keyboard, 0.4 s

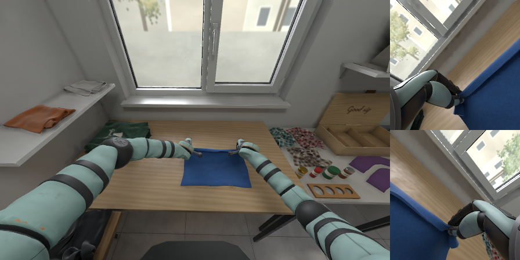R 262 608 523, 5 96 27, 19 -27 94, 0, tips 8 32 105, 17 45 105, 4 46 106. L -35 607 529, 1 96 27, -2 27 -96, 0, tips 14 -31 105, 18 -45 106, 4 -43 104. Base. Head 0 40. Camera 1532, 0 66 75, 100 0 0

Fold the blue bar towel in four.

R> d1 f17 w17 i1 x1 L> f16 w17 i2
